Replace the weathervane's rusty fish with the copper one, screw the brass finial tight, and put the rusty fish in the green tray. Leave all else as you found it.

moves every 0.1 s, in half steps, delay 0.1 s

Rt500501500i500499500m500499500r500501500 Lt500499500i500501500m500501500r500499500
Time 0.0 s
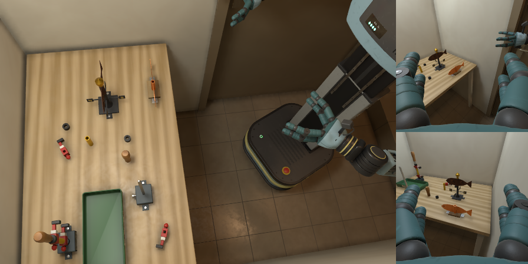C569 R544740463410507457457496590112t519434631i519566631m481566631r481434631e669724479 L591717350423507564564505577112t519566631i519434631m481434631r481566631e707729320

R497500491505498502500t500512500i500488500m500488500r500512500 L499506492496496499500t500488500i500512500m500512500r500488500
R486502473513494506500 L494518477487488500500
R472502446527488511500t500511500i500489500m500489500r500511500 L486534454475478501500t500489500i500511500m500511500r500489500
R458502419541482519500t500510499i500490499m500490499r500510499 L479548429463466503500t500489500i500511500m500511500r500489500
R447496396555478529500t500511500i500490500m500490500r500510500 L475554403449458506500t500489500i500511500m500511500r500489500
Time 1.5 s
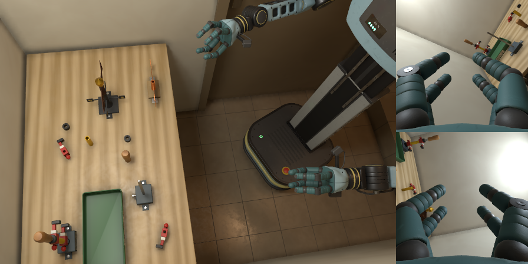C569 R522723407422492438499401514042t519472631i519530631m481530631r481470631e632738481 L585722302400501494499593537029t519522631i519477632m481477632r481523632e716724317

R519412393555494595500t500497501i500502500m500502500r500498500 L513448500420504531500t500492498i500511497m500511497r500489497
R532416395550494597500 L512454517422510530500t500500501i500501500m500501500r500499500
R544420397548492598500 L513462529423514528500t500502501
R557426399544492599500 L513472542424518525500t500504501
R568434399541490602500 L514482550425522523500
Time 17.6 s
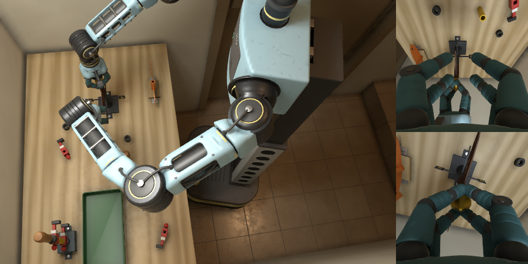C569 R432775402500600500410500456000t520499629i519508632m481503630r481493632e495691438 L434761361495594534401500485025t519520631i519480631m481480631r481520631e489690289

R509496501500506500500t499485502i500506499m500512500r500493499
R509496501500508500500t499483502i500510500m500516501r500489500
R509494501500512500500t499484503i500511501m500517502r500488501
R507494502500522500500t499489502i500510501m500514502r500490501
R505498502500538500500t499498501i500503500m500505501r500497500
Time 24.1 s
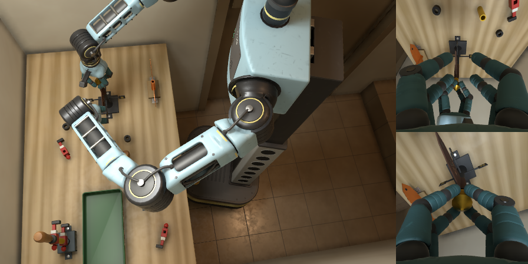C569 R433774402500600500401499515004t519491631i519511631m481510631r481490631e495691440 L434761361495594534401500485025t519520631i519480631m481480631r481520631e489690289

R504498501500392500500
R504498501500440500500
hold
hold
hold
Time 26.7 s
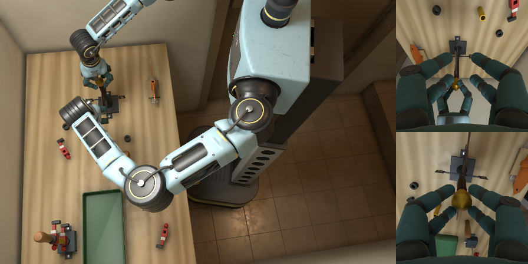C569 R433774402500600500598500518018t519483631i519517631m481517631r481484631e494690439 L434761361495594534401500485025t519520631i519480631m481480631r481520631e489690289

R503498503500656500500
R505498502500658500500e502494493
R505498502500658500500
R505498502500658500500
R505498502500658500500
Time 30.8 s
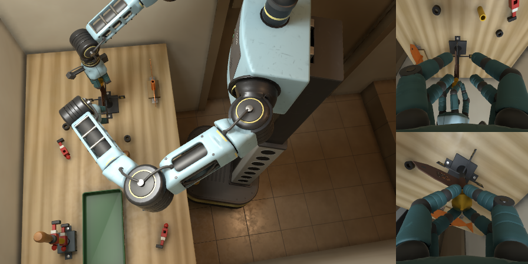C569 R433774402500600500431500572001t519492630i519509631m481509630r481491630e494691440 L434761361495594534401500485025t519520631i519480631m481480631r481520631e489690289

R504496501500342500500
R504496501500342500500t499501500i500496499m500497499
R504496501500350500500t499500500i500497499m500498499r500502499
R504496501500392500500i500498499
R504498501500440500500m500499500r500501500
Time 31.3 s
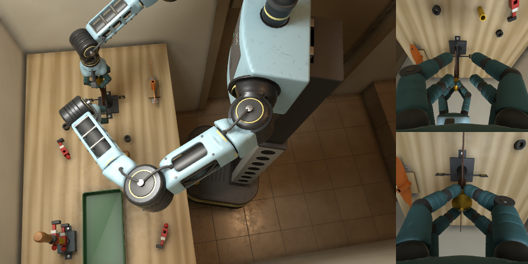C569 R433774402500600500406500466002t519491630i519510631m481509630r481491631e495691440 L434761361495594534401500485025t519520631i519480631m481480631r481520631e489690289

Ri500498500
Rt500499500i500499500
hold
Rr500501500
R505498502500506500500m500501500r500500499
R507498502500516500500t499496501i500502500m500504500r500497500
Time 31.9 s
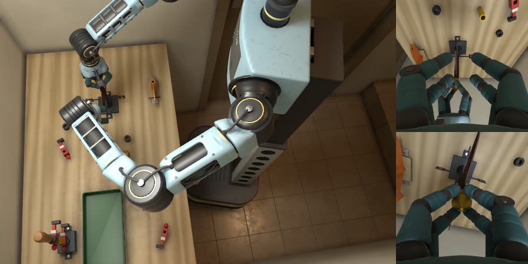C569 R433774402500600500410500457003t519491630i519510631m481509631r481490631e495692440 L434761361495594534401500485025t519520631i519480631m481480631r481520631e489690289

R507498502500546500500t499494501i500506500m500507500r500494500
R504498501500590500500t499493500i500507500m500507500r500493500e501494491
R503496501500626500500t500495500i500507500m500506500r500494500
R503496501501646502500m500505500
R503498503500654500500i500501500m500502500r500499500
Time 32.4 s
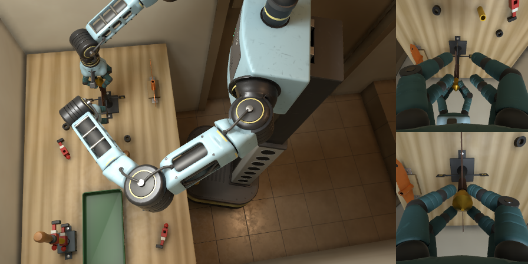C569 R433774402500600500400500496016t518484631i519516631m481516631r481484631e494691439 L434761361495594534401500485025t519520631i519480631m481480631r481520631e489690289

R506498504500656500500
R504498505500658500500m500499500
R506498504501658502500
R505498502501658502500
R505498502501658502500
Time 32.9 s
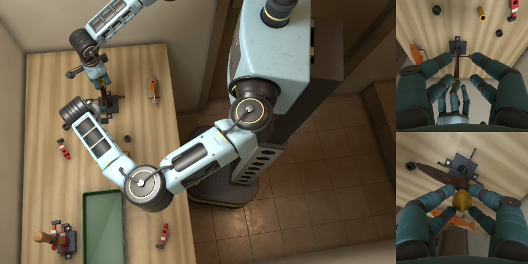C569 R433774402500600500451500587018t519483631i519517631m481517631r481483631e494690439 L434761361495594534401500485025t519520631i519480631m481480631r481520631e489690289

R503498503498658501500
R503498503498658501500
R503498503500658500500
R504498501500658500500
R504498501500658500500
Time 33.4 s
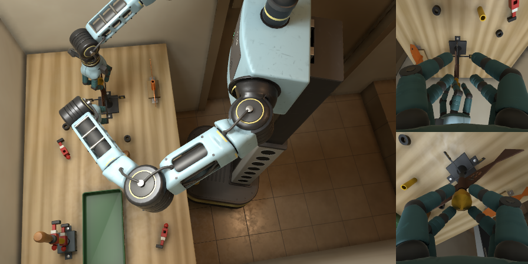C569 R433774402500600500557500582018t519483631i519517631m481517631r481483631e494690440 L434761361495594534401500485025t519520631i519480631m481480631r481520631e489690289

R504498501500656500500
R505498502500656500500
R503498503500658500500
R503498503500658500500
R503498503500658500500
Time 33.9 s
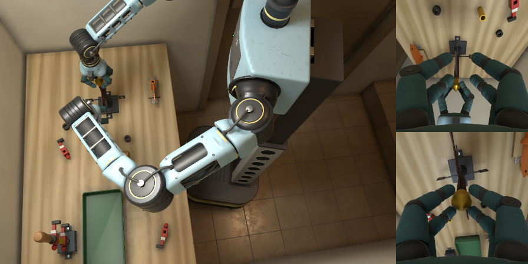C569 R433774402500600500599500486018t519483631i519517631m481517631r481483631e494690439 L434761361495594534401500485025t519520631i519480631m481480631r481520631e489690289

R505498502500658500500e502494493
R505498502500658500500
R505498502500658500500
R505498502500656500500
R505498502500656500500
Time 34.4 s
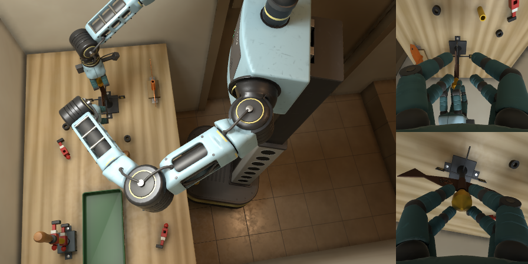C569 R433774402500600500531500405018t519483631i519517631m481517631r481483631e494689439 L434761361495594534401500485025t519520631i519480631m481480631r481520631e489690289

R504498501500656500500
R504498501498632501500
R504498501499584503500
hold
R505498502500512500500
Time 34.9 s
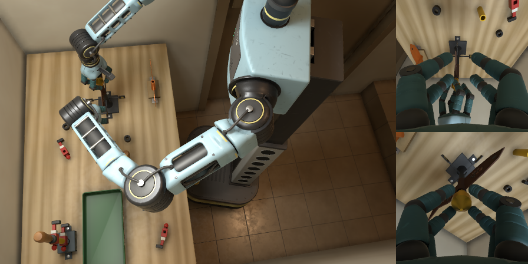C569 R433774402500600500439500421018t519483631i519517631m481517631r481483631e494688438 L434761361495594534401500485025t519520631i519480631m481480631r481520631e489690289

hold
hold
R505498502500500500500
hold
hold
R503498503500490500500t500505500i500495500m500496500r500504500
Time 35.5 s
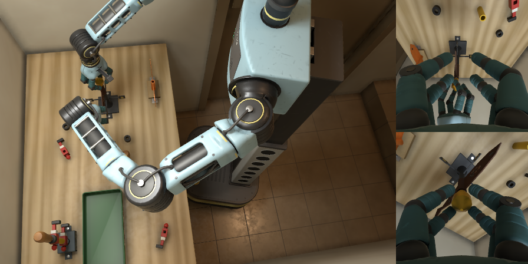C569 R433774402500600500434500425018t519483631i519517631m481517631r481483631e494688438 L434761361495594534401500485025t519520631i519480631m481480631r481520631e489690289

R503498503500472500500
R503498503500430500500t500505500i500495500m500496500r500504500
R503498503500390500500t500503500i500496500m500496500r500504500
R503498503500362500500t500503499i500495499m500496499r500504499
R503498503500348500500t500509496i500486493m500486494r500514494
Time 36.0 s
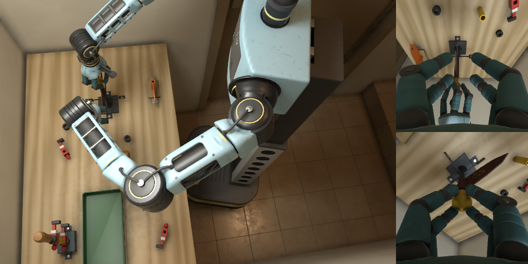C569 R433774402500600500461500408007t519488631i519512631m481513631r481487631e494688438 L434761361495594534401500485025t519520631i519480631m481480631r481520631e489690289

R503498503500344500500t500516492i500476487m500477488r500524487
R503496503500342500500t500514493i500478488m500480489r500522489
R503496503500342500500t499511495i500481490m500484491r500517491
R504494505500342500500t499508496i500483492m500487493r500514493
R504494505501342502500t499507497i500485493m500488494r500512494
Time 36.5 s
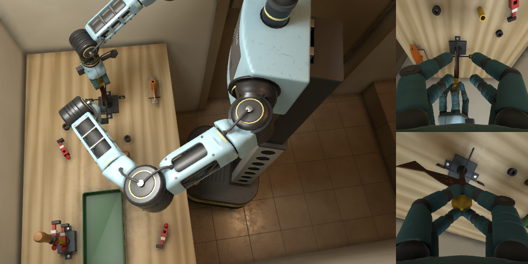C569 R433774402500600500563500422000t520493629i519508630m481507629r481493629e494689438 L434761361495594534401500485025t519520631i519480631m481480631r481520631e489690289

R503494503501342502500t499506497i500486493m500490495r500511495
R503494503500342500500t499506498i500487494r500510495
R503494503500342500500t499505498m500491496r500510496
R503496503500342500500i500488495m500492496r500509496
R503496503498344501500t499505498i500489495m500493497r500508496
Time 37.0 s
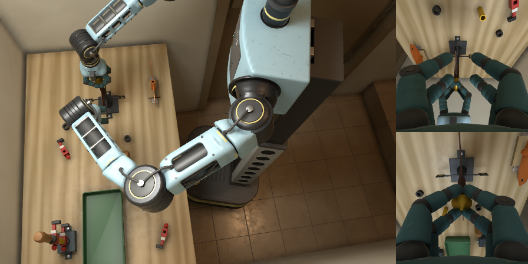C569 R433774402500600501597500522000t520493629i519509630m481507629r481493629e494690439 L434761361495594534401500485025t519520631i519480631m481480631r481520631e489690289

R503496503498344501500t499504498i500490496m500494497r500507497
R503496503500342500500t499503499i500491497m500495498r500506498
R503496503500342500500i500492497r500505498
R503496503500342500500t499503499m500496498
R503496503500342500500t499502499i500493497m500497498r500504498
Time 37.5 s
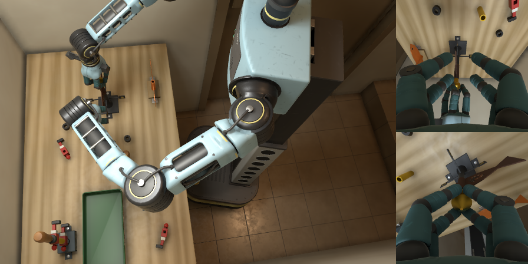C569 R433774402500600500512500599001t520492630i519509631m481508629r481492630e494691439 L434761361495594534401500485025t519520631i519480631m481480631r481520631e489690289

R503496503500342500500i500494497m500498499r500503498
R503496501500342500500t499501500i500495498r500503499
R504496501500342500500
R504496501500342500500t499503499i500494497m500497499r500505498
R504496501500342500500
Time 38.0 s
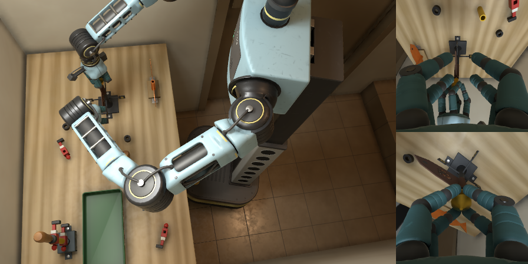C569 R433773402500600500423500564001t520492630i519509630m481508629r481491630e494691440 L434761361495594534401500485025t519520631i519480631m481480631r481520631e489690289

R505496502500342500500t499502499i500495498m500498499r500503499
R505496502500350500500t499501499i500496498m500499499r500502499
R505496502500392500500
R505496502500440500500m500499500
Rt499503499i500493497m500496498r500505498
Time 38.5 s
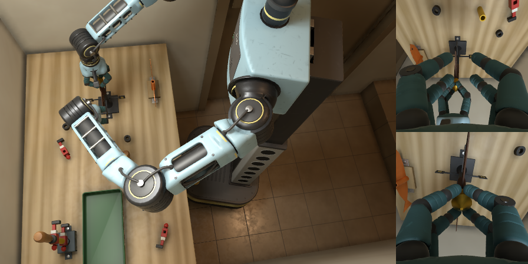C569 R433773402500600500406500466002t520492630i519510630m481508629r481491630e495691440 L434761361495594534401500485025t519520631i519480631m481480631r481520631e489690289

Rt499502499r500504498
Rt499503499r500505498
Rt499502499
R505496502500506500500t499501500i500494498m500498499r500503499
R505496502500516500500t499497500i500500499m500502500r500499500
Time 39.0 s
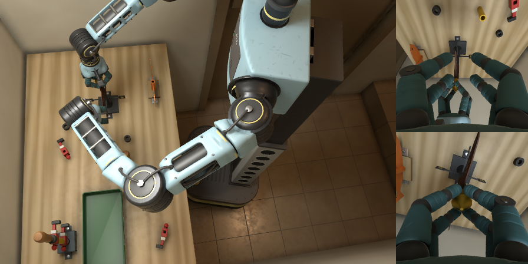C569 R433774402500600500410500456001t520492630i519510630m481508629r481492630e495691440 L434761361495594534401500485025t519520631i519480631m481480631r481520631e489690289

R505496502500546500500t499493501i500505500m500507501r500493501
R505496502500590500500t499492501i500507501m500508502r500492501
R505498502500626500500t499492501i500508501m500508501r500491501e498494490
R503500503500646500500i500507501m500506501r500494501
R503500503501654502500t500499500i500503500m500502500r500498500
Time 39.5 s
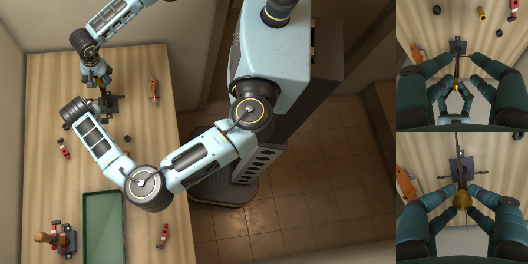C569 R433773402500600500400500506016t518483631i519516631m481516631r481484631e494691440 L434761361495594534401500485025t519520631i519480631m481480631r481520631e489690289

R503500503500656500500i500500501
R505498502500658500500i500499500r500501500
R505498502498658501500
R505498502501658502500
R503498503501658502500
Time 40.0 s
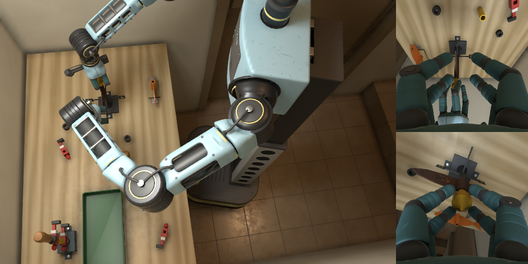C569 R433774402500600500461500592018t519483631i519517631m481517631r481483631e494690439 L434761361495594534401500485025t519520631i519480631m481480631r481520631e489690289

R503498503500658500500
R504498501498658501500
R504498501500658500500
R505498502500656500500
R505498502500656500500
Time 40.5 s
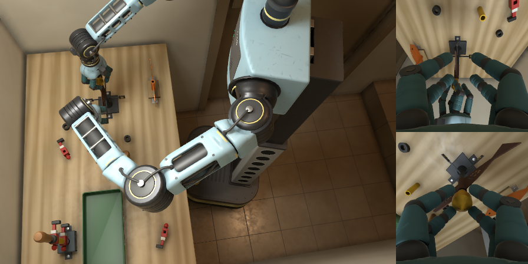C569 R433774402500600500565500576018t519483631i519517631m481517631r481483631e494690439 L434761361495594534401500485025t519520631i519480631m481480631r481520631e489690289

R505498502500656500500
R503498503500658500500
R503498503500658500500
R505498502500658500500
R505498502500658500500
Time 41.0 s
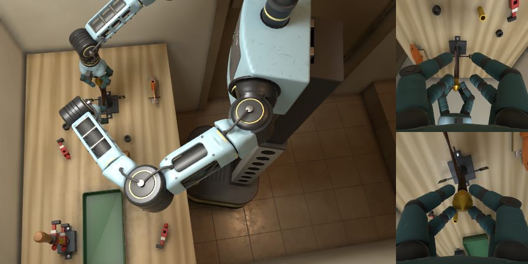C569 R433774402500600500597500475018t519483631i519517631m481517631r481483631e494690439 L434761361495594534401500485025t519520631i519480631m481480631r481520631e489690289

R505498502500658500500
R505498502500658500500
R505498502500658500500
R505498502500658500500
R505498502500658500500e500494489
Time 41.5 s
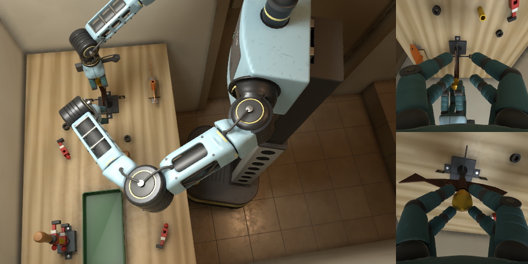C569 R433774402500600500521500402018t519483631i519517631m481517631r481483631e494689439 L434761361495594534401500485025t519520631i519480631m481480631r481520631e489690289

R505498502500656500500
R503498501500630500500
R503498501499584503500
hold
hold
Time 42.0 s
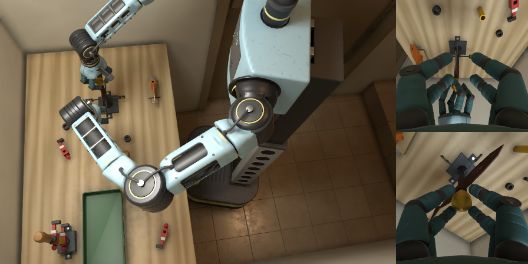C569 R433774402500600500437500423018t519483631i519517631m481517631r481483631e494688438 L434761361495594534401500485025t519520631i519480631m481480631r481520631e489690289

R505498502500502500500
hold
hold
R505498502
Rt500504500i500495500m500496500r500505500
hold
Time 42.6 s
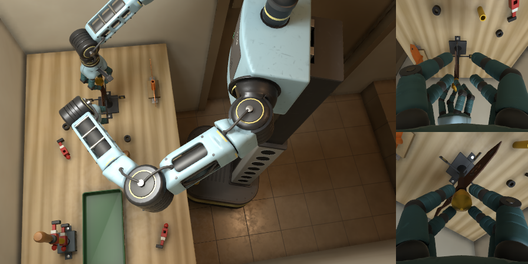C569 R433774402500600500435500424018t519483631i519517631m481517631r481483631e494688438 L434761361495594534401500485025t519520631i519480631m481480631r481520631e489690289

R505498502500496500500t500504500i500495500m500496500
R505498502499494498500t500504500i500495500m500496500r500505500
R505498502500490500500t500504500i500495500m500496500r500505500
R505498502500480500500t500504500i500499500m500496500r500505500
R505498502500464500500t500501499i500496498m500498499r500503498
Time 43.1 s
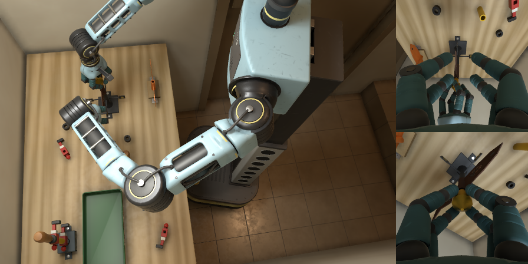C569 R433774402500600500437500423007t519489631i519512632m481512631r481489631e494688438 L434761361495594534401500485025t519520631i519480631m481480631r481520631e489690289

R504498501500426500500t500505497i500488495m500491496r500510495
R504498501500390500500t500511495i500480491m500482492r500518491
R504496501500362500500t500513495i500479490m500481491r500520490
R505496502500350500500
R505496502500346500500
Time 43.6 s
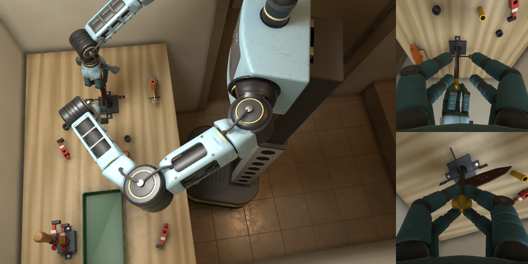C569 R433774402500600500486500401000t519493630i519508630m481508630r481492630e494688438 L434761361495594534401500485025t519520631i519480631m481480631r481520631e489690289

R505496502498344501500
R505496502500344500500
R505496502500344500500
R505496502500344500500
R505496502500344500500
